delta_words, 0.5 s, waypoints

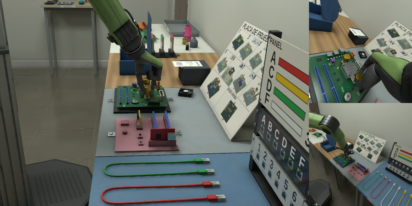R -17 402 1095, -3 100 1, 82 2 58, 12, tips 14 29 125, 15 67 126, 6 45 69, -10 42 62. Base. Camera 1273, 1 39 92, 100 -2 0

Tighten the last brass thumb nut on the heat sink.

R right 0 tipaway 0 close 6t485505500i516495500m500500500r500500500 B500500500
